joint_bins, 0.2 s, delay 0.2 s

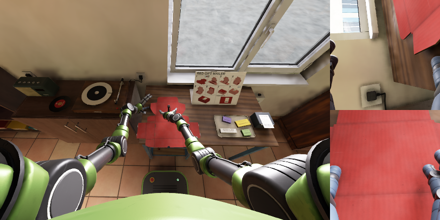R joints -17 13 56 63 -30 39, 665 -27 34, 76 0 -65, 3 -100 5, 123, tips 0 -72 146, 12 74 147, -12 62 151. L joints 6 22 48 33 -47 -68, 720 143 87, 72 -65 -24, -13 21 -97, 126, tips 0 75 145, 12 -74 147, -12 -74 147. Torso joints 714. Base. Head 0 58. Camera 107 1 945, 53 0 -85, 0 -100 0

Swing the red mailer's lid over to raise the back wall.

129 102 143 167 117 70 255 128 128 128 128 128 128 128 128 128 128 129 127 128 128 128 255 128 128 128 128 128 128 128 128 128 128 128 128 128 128 128
